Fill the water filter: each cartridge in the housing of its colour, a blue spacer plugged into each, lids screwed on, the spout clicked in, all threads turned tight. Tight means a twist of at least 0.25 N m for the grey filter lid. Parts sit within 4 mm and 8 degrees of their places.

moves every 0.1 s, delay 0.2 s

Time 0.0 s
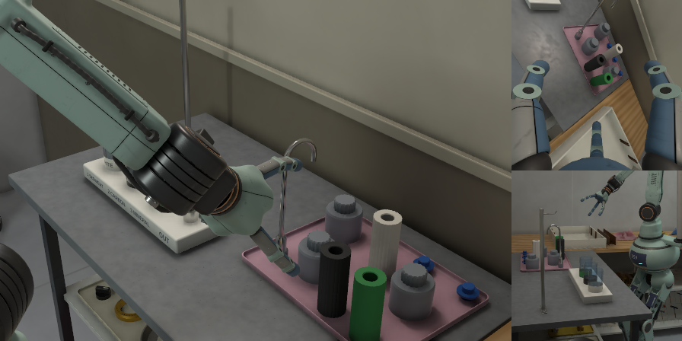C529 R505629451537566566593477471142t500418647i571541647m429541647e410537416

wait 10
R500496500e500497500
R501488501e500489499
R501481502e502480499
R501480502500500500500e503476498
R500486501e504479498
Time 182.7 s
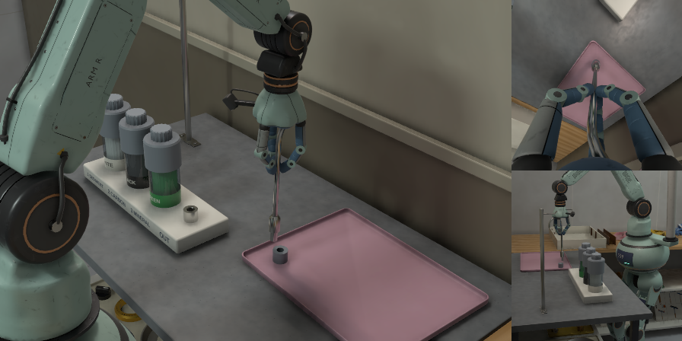C529 R510653533498600499566502575003t500487646i505503645m492505646e461542482

R490497504501481500500
R490498504501481500500
R490497504500481501500
R490497505500481501500
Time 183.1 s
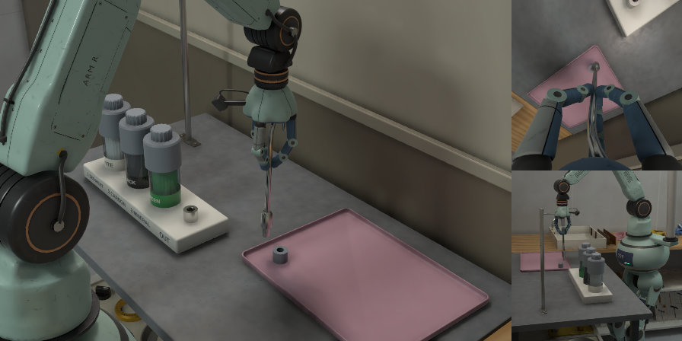C529 R506652535498600499542502591003t500487646i505503645m492505646e459541481

R490497504501482500500
R490497504501482500500
R490497504500481500500m519484484
R490498504500481501500
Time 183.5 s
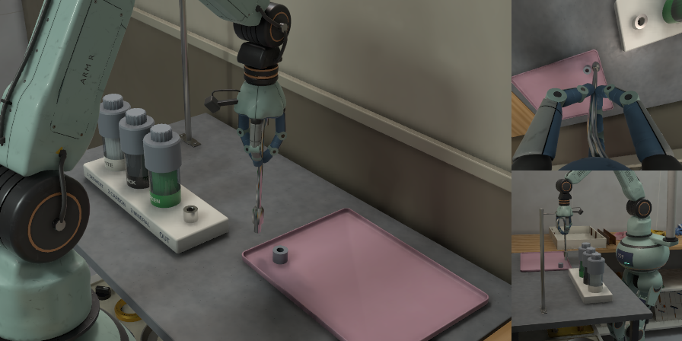C529 R502651537499600499515501599003t500487646i505503645m492505646e457540481

R490498504500481501500
R490497504501481500500
R490497504501481500500
R491497504500482500500
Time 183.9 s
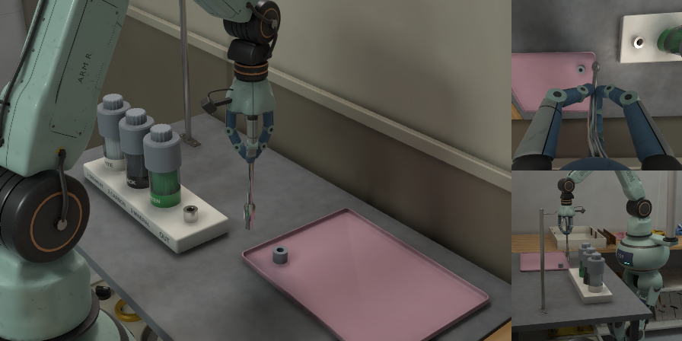C529 R497650539498600499486501599003t500487646i505503645m492505646e454539481

R491497504500482500500
R490497505500481501500
R490497504500481501500
R490498504501481500500t500518490i483489487m519483484
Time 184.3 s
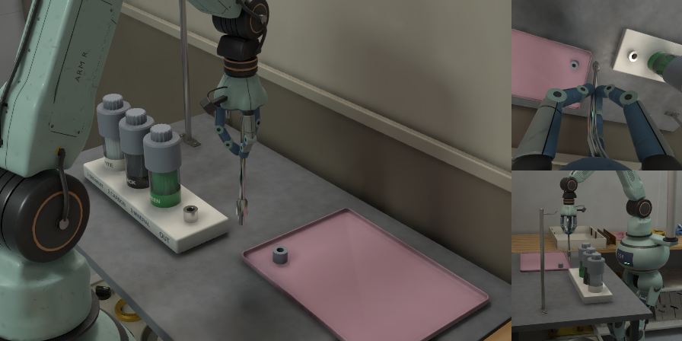C529 R494649540499600499462500593003t500487646i505503645m492505646e452538480

R490498504501482500500
R490497504500482500500
R490497504500481500500
R490497504500481501500
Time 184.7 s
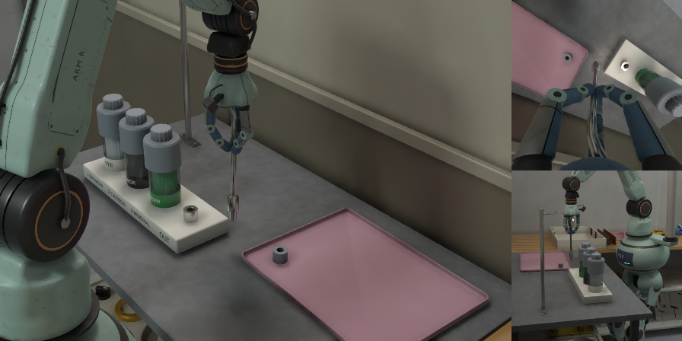C529 R489648542499600500435500576003t500487646i505503645m492505646e450538480

R490497504500481501500
R491497504500481500500
R490497504501482500500
R490497505501482500500
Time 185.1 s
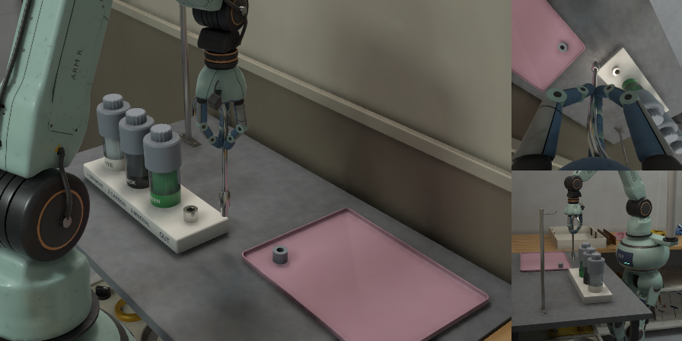C529 R484647544499600499416499554003t500487646i505503645m492505646e448537480

R490497504500481500500
R490498504500481500500
R491498504500481501500t499518490i484490488m518482484
R491497504500482501500
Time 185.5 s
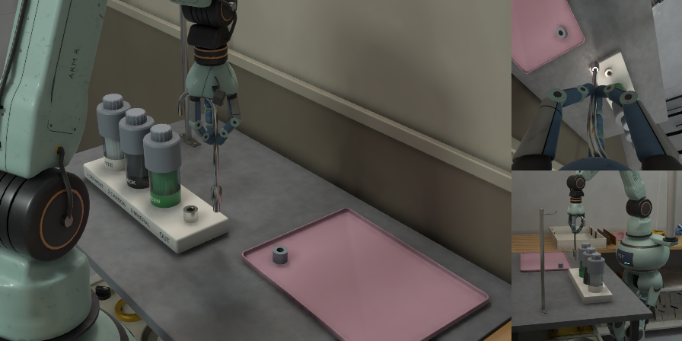C529 R480645546500600500404500529003t500487646i505503645m492505646e446537480

R490497505500481500500
R490497505500481500500
R490497504500481500500
R490497504501481500500
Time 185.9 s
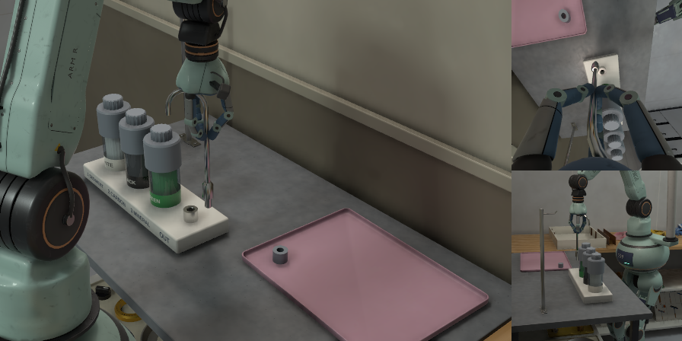C529 R476644548499600500400499501003t500487646i505503645m492505646e445536480

R490497504501481500500
R491498504500481500500
R491498504500482500500
R491499504500482500500
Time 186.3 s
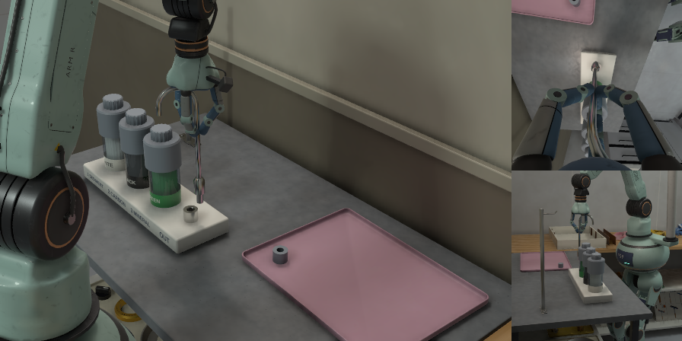C529 R471643549500600500404500472003t500487646i505503645m492505646e443536479

R492500503500481500500
R493505503500483501500
R495509502500487501500t499518489i485490489m519482484
R497508501500492500500
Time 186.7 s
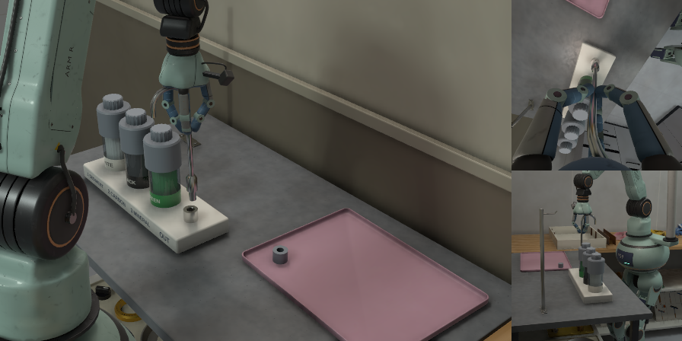C529 R468643551500600500415500447003t500487646i505503645m492505646e442536480

hold
hold
hold
hold
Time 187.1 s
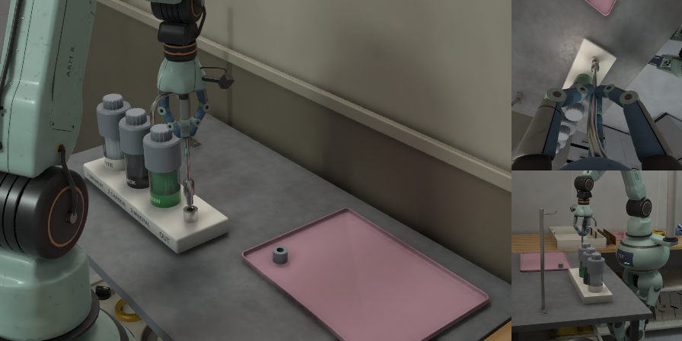C529 R466646552500600500421500439003t500487646i505503645m492505646e442536481

R500502502
R501504503
R501506502
R500507501
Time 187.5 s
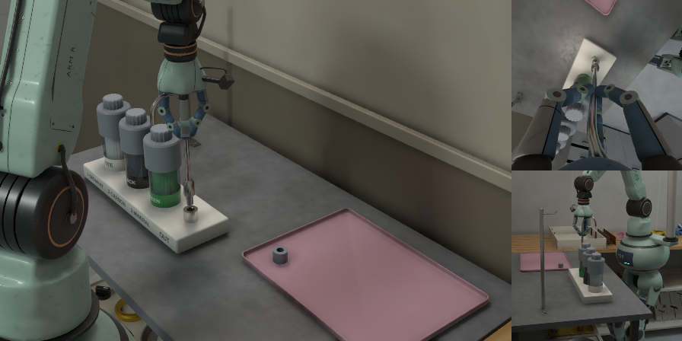C529 R466646552500600500421500439003t500487646i505503645m492505646e442537482

R500508500
R500508500t499519490i486491490
R500507500
R500506500
